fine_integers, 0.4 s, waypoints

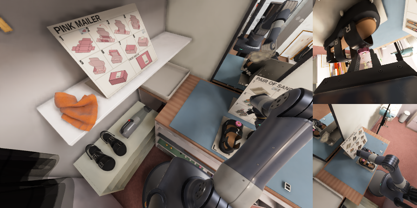R 536 -216 123, -31 -70 -64, 91 -41 1, 31. Base. Camera 1 196 708, 49 34 -81, 58 -82 0
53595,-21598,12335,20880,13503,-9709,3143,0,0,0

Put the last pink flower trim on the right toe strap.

53566,-21549,12558,20760,13610,-9804,0,1,11,1
